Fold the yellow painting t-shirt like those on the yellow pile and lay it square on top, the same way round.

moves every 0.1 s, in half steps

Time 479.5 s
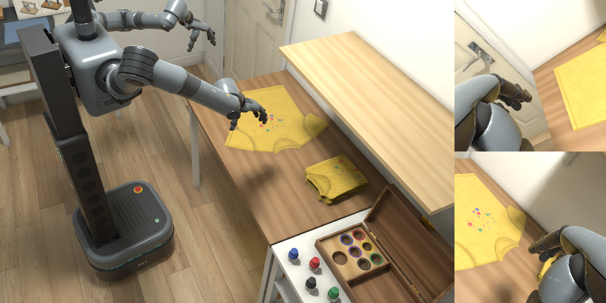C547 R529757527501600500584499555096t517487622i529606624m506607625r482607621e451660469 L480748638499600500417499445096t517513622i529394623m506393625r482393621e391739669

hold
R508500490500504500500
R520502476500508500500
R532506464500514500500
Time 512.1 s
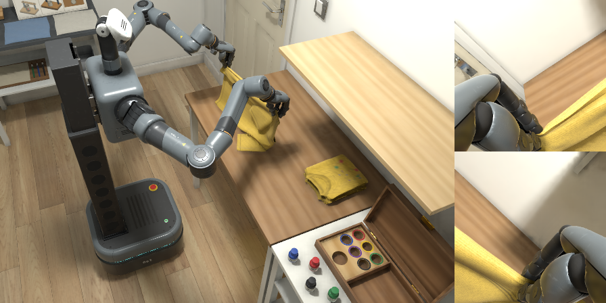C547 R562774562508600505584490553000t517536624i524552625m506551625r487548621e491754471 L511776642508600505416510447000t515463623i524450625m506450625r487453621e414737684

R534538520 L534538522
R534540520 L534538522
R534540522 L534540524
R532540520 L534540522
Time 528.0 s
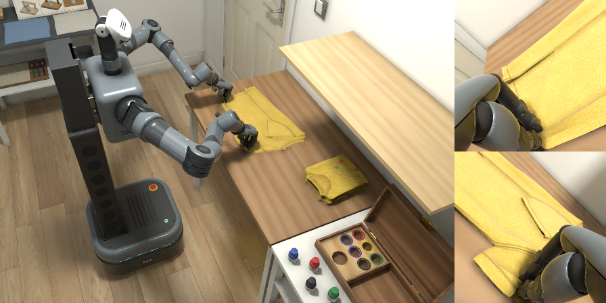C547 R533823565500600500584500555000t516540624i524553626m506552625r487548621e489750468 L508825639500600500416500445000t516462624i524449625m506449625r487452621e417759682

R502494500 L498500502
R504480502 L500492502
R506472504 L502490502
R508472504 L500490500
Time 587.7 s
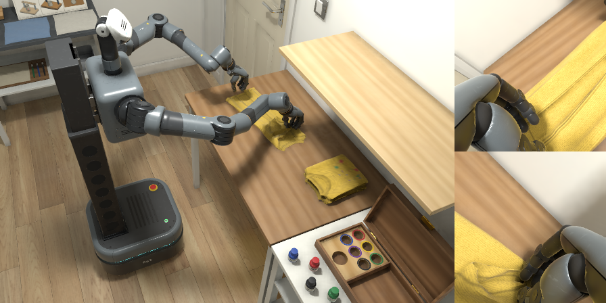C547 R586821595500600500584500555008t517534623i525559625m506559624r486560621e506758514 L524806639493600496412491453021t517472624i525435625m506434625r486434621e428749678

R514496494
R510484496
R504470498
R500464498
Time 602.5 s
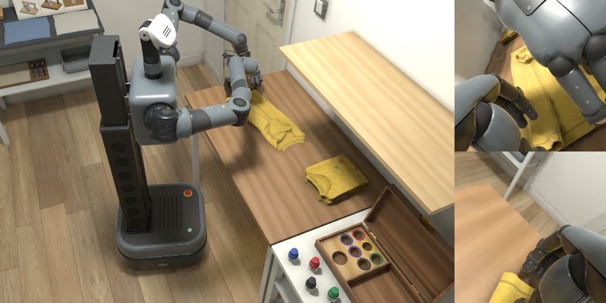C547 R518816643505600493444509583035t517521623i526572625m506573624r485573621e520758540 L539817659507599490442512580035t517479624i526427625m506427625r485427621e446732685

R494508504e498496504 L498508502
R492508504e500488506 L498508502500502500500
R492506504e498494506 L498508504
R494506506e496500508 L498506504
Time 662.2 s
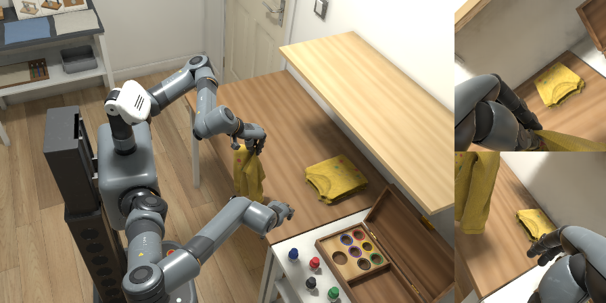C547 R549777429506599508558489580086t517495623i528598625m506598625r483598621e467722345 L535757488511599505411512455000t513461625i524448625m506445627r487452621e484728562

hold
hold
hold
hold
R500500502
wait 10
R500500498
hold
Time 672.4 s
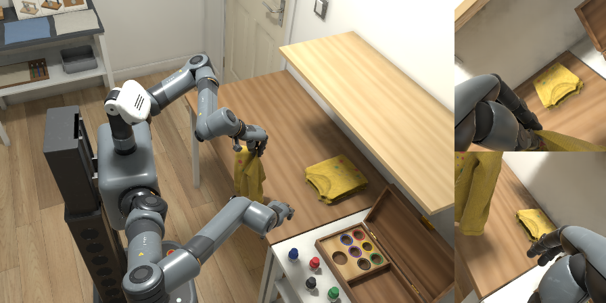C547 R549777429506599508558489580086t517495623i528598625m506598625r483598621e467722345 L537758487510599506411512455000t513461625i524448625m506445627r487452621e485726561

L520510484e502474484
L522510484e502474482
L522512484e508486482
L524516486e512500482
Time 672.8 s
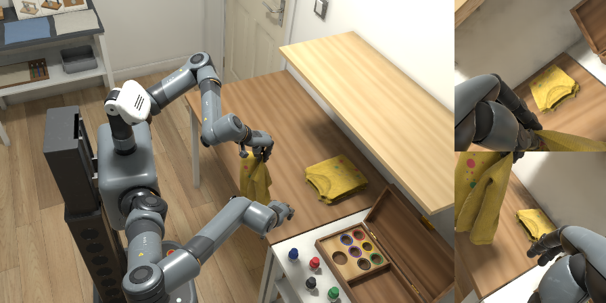C547 R549777429506599508558489580086t517495623i528598625m506598625r483598621e467722345 L542761483510599506411512455000t513461625i524448625m506445627r487452621e486722557

L528520488
R500500502 L530520492
L532522496500498500500
L536526500
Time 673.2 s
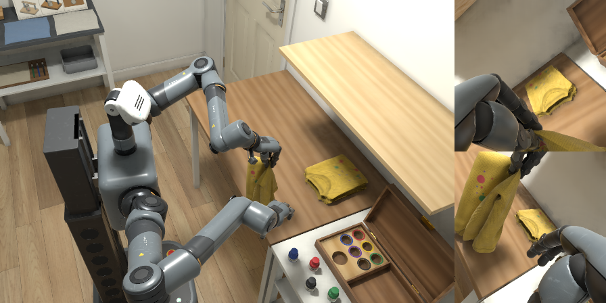C547 R549777429506599508558489580086t517495623i528598625m506598625r483598621e467722345 L549766481510599506412511455000t513461625i524448625m506445627r487452621e489724553

L538528504498498502500
L540530510
L544536514498500504500
L546538518498500504500
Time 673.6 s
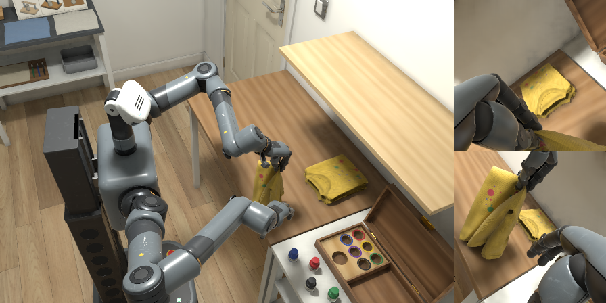C547 R549777429506599508558489580086t517495623i528598625m506598625r483598621e467722345 L558773484507600504412508454000t513461625i524448625m506445627r487452621e491728552

L546542520496498502500
L548546522496498504500
L548546524496500506500
L548548526496500508500
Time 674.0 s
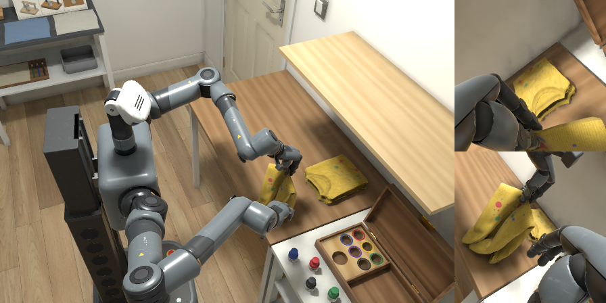C547 R549777429506599508558489580086t517495623i528598625m506598625r483598621e467722345 L568782488503600502412504453000t512461625i524448625m506445627r487452621e493734552

L548550526496500508500
L546546524494500506500
L542542522494500506500
L538538520496500506500
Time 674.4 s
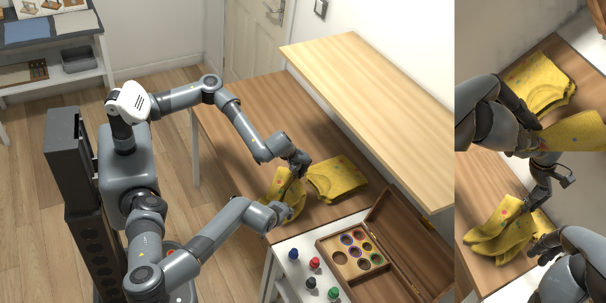C547 R549777429506599508558489580086t517495623i528598625m506598625r483598621e467722345 L579794494496600498412495453000t512461625i524448625m506445627r487452621e495740550

L534534518498500506500
L532528516498500504500
L528522514496500504500
L524520514496500504500
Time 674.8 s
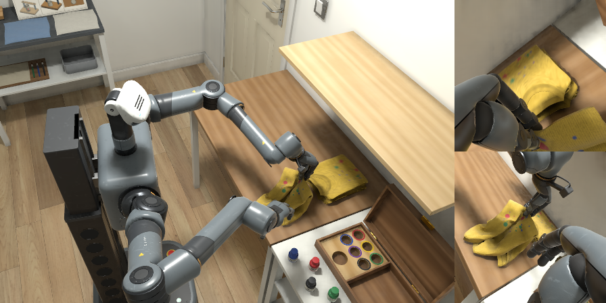C547 R549777429506599508558489580086t517495623i528598625m506598625r483598621e467722345 L584800496492600496412491453000t512461625i524448625m506445627r487452621e496744547

R498498500 L520516512
L518512512498500502500
R500500500 L516510510498500504500
L514510508498500504500
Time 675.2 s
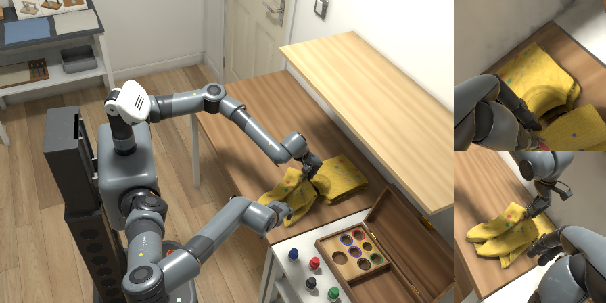C547 R549777429506599508558489580086t517495623i528598625m506598625r483598621e467722345 L589803499488599494412487454000t512461625i524448625m506445627r487452621e497746544

L512510508
hold
L502500500
hold
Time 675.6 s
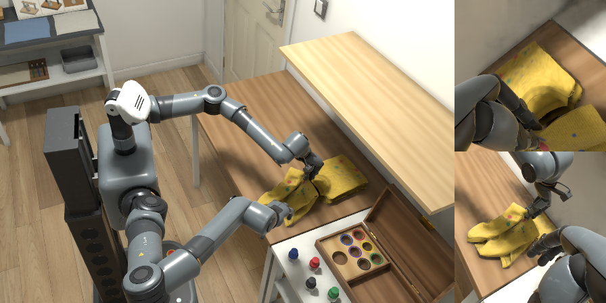C547 R549777429506599508558489580086t517495623i528598625m506598625r483598621e467722345 L590804500488599494413486453000t512461625i524448625m506445627r487452621e498747543

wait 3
L500500500
hold
B502500501
B504500501
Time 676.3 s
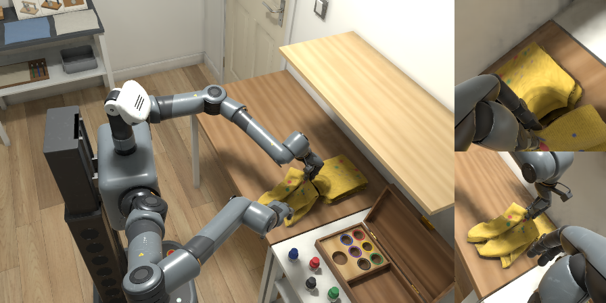C547 R549777429506599508558489580086t517495623i528598625m506598625r483598621e468722345 L590804500488599494413487453000t512461625i524448625m506445627r487452621e498747543

R500500500 B505500501
B506500501
B507500502
B508500502
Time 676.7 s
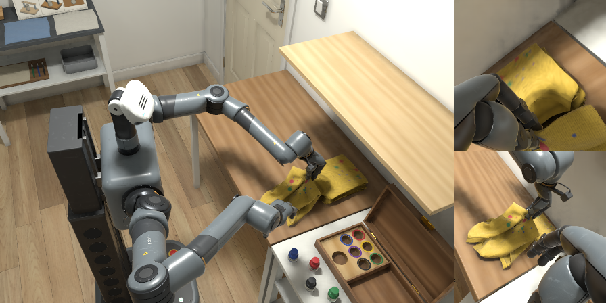C547 R552777430506599508558489581086t517495623i528598625m506598625r483598621e470722346 L593804501488599494413487453000t512461625i524448625m506445627r487452621e500747544

B509500502
B511500502
B512500502
B512500502
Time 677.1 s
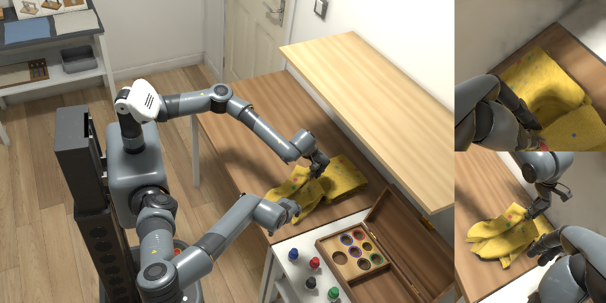C547 R556777432506599509558489581086t517495623i528598625m506598625r483598621e475722347 L597804503488599493413487453000t512461625i524448625m506445627r487452621e504747545

B513500503
B514500503
B515500503
B516500503
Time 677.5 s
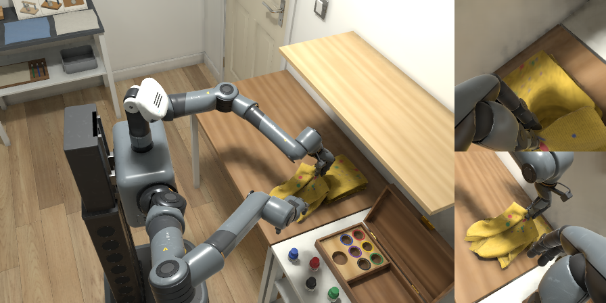C547 R562777435506599509557489581086t517495623i528598625m506598625r483598621e482722349 L603804506488599493413487452000t512461625i524448625m506445627r487452621e510747547

B516500503
B516500503
B516500503
B517500503
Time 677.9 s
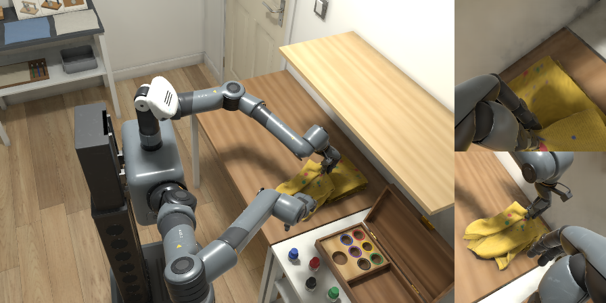C547 R570777438506599509556489582086t517495623i528598625m506598625r483598621e490722351 L609804509488599493414487451000t512461625i524448625m506445627r487452621e516747550

B517500503
B516500503
B516500503
B516500503
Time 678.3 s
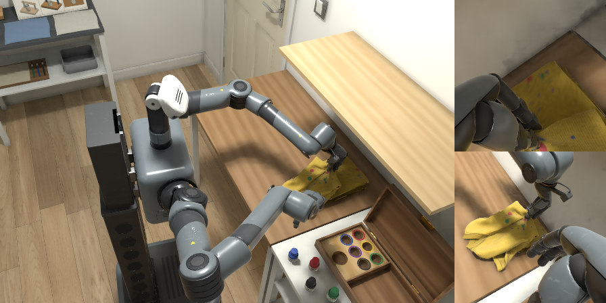C547 R577777441506599509556489582086t517495623i528598625m506598625r483598621e498722354 L616804513488599493414487450000t512461625i524448625m506445627r487452621e522747553

B516500502
B515500502
B514500502
B514500503
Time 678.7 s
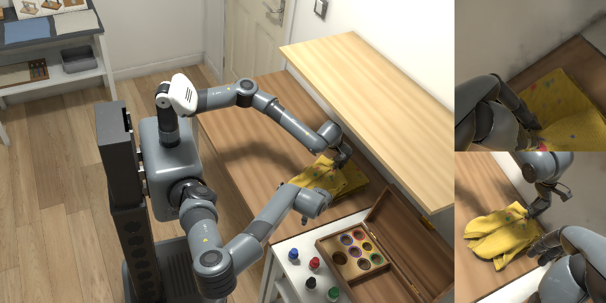C547 R583777443506599509555489583086t517495623i528598625m506598625r483598621e505722356 L621805515488599493415486450000t512461625i524448625m506445627r487452621e528747555

B513500503
B512500502
Lt510457477 B511500502
B510500502
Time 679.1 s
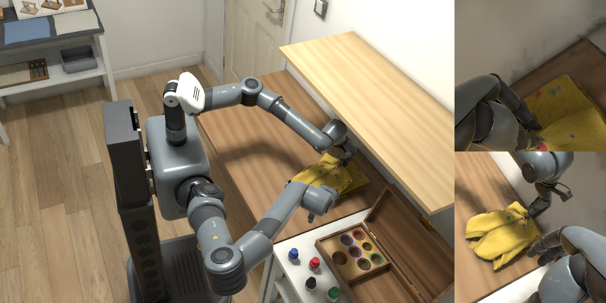C547 R589777446506599509554489583086t517495623i528598625m506598625r483598621e511722358 L627804519488599493415486449000t512461625i524448625m506445627r487452621e532747557

B509500501
B508500501
B506500501
B505500501
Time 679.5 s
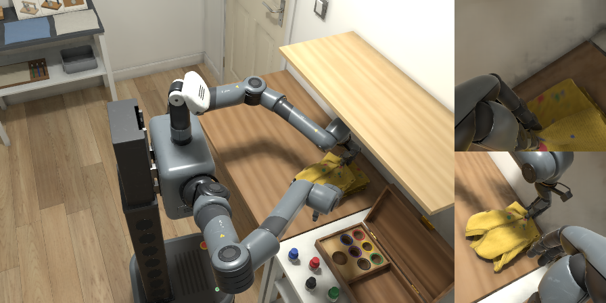C547 R592777447506599509554489583086t517495623i528598625m506598625r483598621e515722359 L630804520488599493415486449000t512461625i524448625m506445627r487452621e535747558

B504500500
B503500500
hold
hold
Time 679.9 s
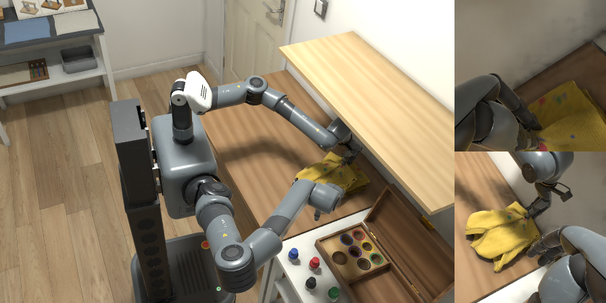C547 R594777448506599509554489584086t517495623i528598625m506598625r483598621e517722360 L631805521488599493415486449000t512461625i524448625m506445627r487452621e536747559

hold
hold
hold
hold
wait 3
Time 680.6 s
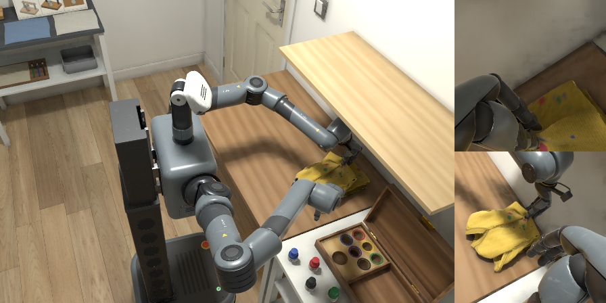C547 R594777448506599509554489584086t517495623i528598625m506598625r483598621e516722360 L631804521489599493415487449000t512461625i524448625m506445627r487452621e536747559

L502500504
L506500508
L506502508500502498500
L506502508
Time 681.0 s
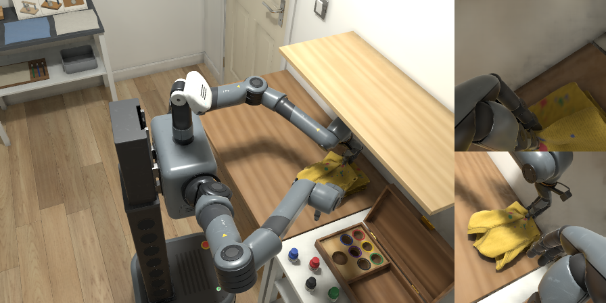C547 R594777448506599509554489584086t517495623i528598625m506598625r483598621e516722360 L632805522489599493415487449000t512461625i524448625m506445627r487452621e536747559

L508502510
L508500508502502500500
L508502508
L508502508
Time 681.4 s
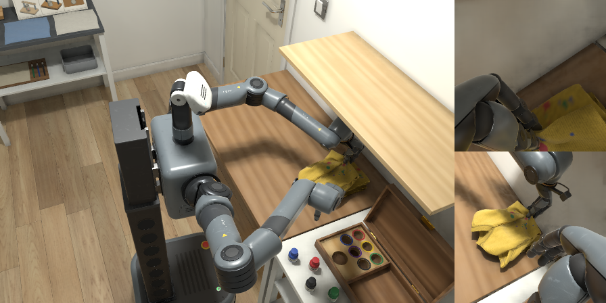C547 R594777448506599509554489584086t517495623i528598625m506598625r483598621e516722360 L634805524489599494414488450000t512461625i524448625m506445627r487452621e537748558

L508502508500500498500
L508502508500502498500
L506502508
L508502506
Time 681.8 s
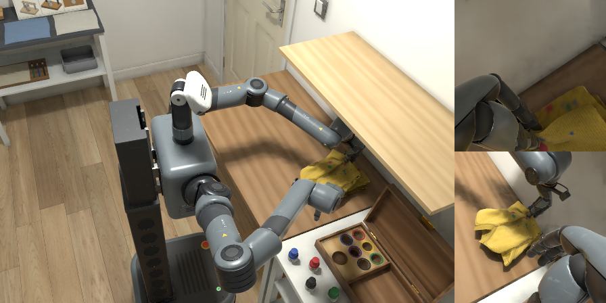C547 R594777448506599509554489584086t517495623i528598625m506598625r483598621e516722360 L636806526490599494414488451000t512461625i524448625m506445627r487452621e537748558

L508502506500502498500
L508502506
L508502508
L508502506502500498500
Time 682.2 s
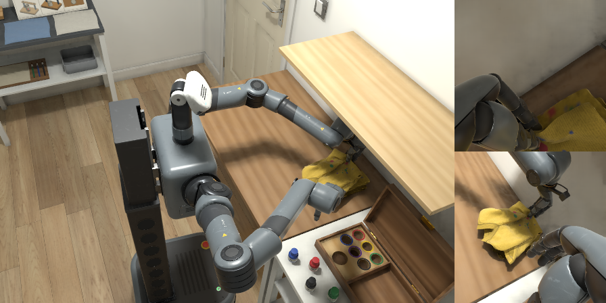C547 R594777448506599509554489584086t517495623i528598625m506598625r483598621e516722360 L638806527491599494413489452000t512461625i524448625m506445627r487452621e537749557

L508502506502502498500
L508504506
L510504508
L510504506
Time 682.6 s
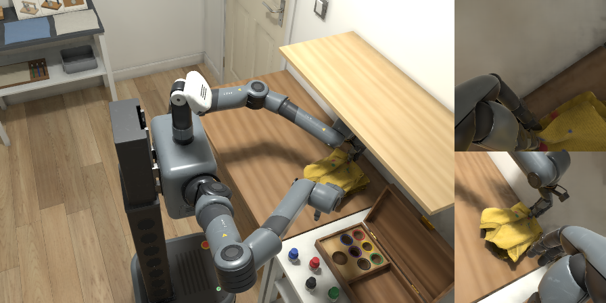C547 R594777448506599509554489584086t517495623i528598625m506598625r483598621e516722360 L640807529491599495413490453000t512461625i524448625m506445627r487452621e538750556

L508502504500502498500
L508504504
L508504508502502498500
L508504506
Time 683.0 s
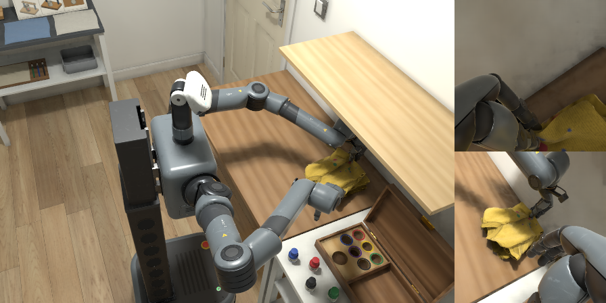C547 R594777448506599509554489584086t517495623i528598625m506598625r483598621e516722360 L641808530492600496412491454000t512461625i524448625m506445627r487452621e538750554

L508504506
L508506504
L508506504500502498500
L508506504
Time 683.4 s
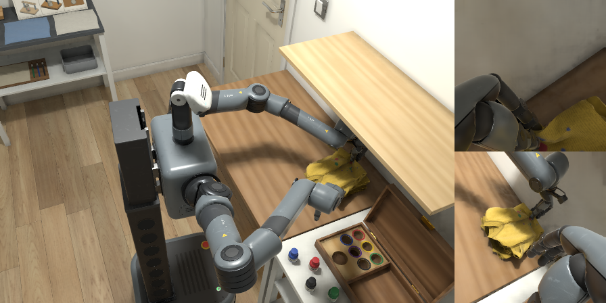C547 R594777448506599509554489584086t517495623i528598625m506598625r483598621e516722360 L643810531493600496411492454000t512461625i524448625m506445627r487452621e539751553

L508506506502502498500
L508506504
L508506504
L506508502500502498500
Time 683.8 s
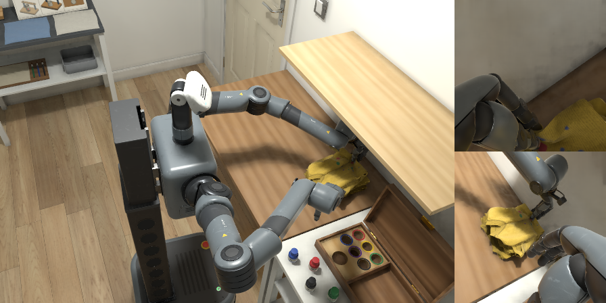C547 R594777448506599509554489584086t517495623i528598625m506598625r483598621e516722360 L645811532493600497411493455000t512461625i524448625m506445627r487452621e539752551

L506508502
hold
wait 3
L500500502
hold
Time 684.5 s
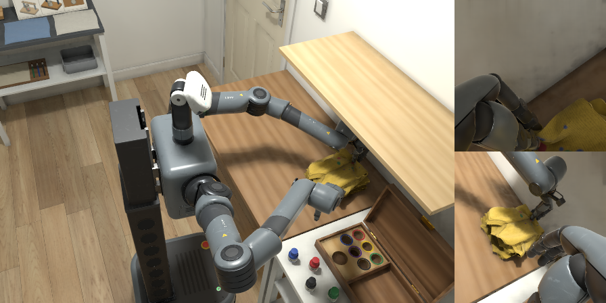C547 R594777448506599509554489584086t517495623i528598625m506598625r483598621e516722360 L646812532494600497411493456000t512461625i524448625m506445627r487452621e539753550

L500500502
hold
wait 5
L502498502500502502500i498523488
L504498502t508468485i499515493m500510494r500496501
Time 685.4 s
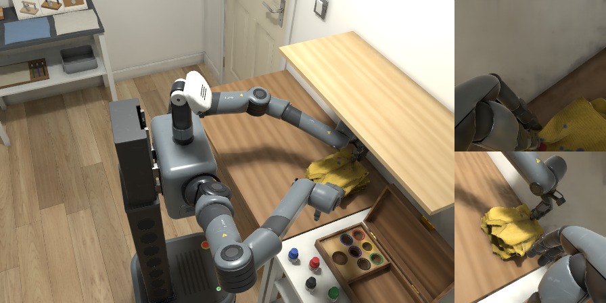C547 R593777448506599509554489584086t517495623i528598625m506598625r483598621e516722360 L646812533493600497410493456000t512461625i524448625m506445627r487452621e539753550

L504500500t505492496i500498498m500496498r499489501
L504500502502500498500t504512499i501485500m500485500r498477502
L506498502t504517499i502483500m500487498r498483499
L506498502500500496500t504520499i502483499m500488498r499490499
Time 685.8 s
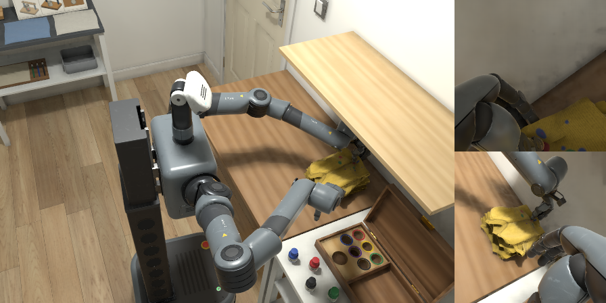C547 R594777448506599509554489584086t517495623i528598625m506598625r483598621e516722360 L647812533494600498410494456022t516471623i525434625m506432625r486432622e540753548

L506498502t501510500i501493500m500496499r500497499
L504498504502500498500t500503500i500499500
L504494502t499499501r500499500
L502492502502500498500m500501500
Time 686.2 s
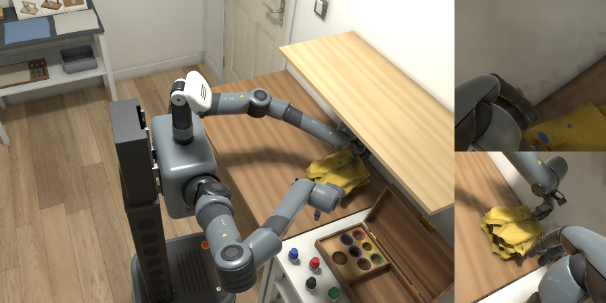C547 R594777448506599509554489584086t517495623i528598625m506598625r483598621e516722360 L648811533496600499410496456031t517477623i526430625m506430625r485430621e540753548

L502488500502500496500
L500482500t500499500
L500472502500500496500
L500466500502500496500e494478514
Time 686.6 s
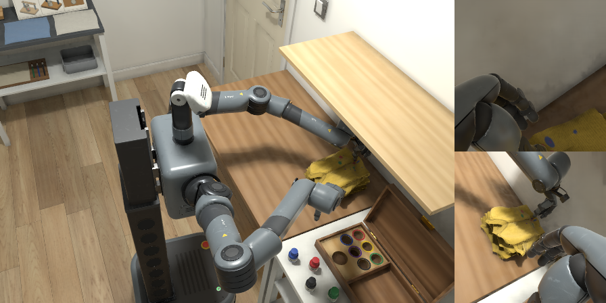C547 R594777448506599509554489584086t517495623i528598625m506598625r483598621e516722360 L649806534499600500410499456030t517476624i526430625m506430625r485430621e539752550

L496460498504500494500
L492458496502500492500
L492472498502502496500
L492484500502506498500
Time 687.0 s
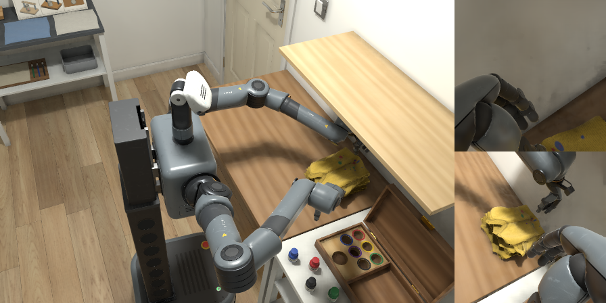C547 R593777448506599509554489584086t517495623i528598625m506598625r483598621e516722360 L648799533503600502410504457030t517476624i526430625m506430625r485430621e538747555

L490488500500508500500
L484488502498508500500
L474486502500508500500
L468486504500510498500
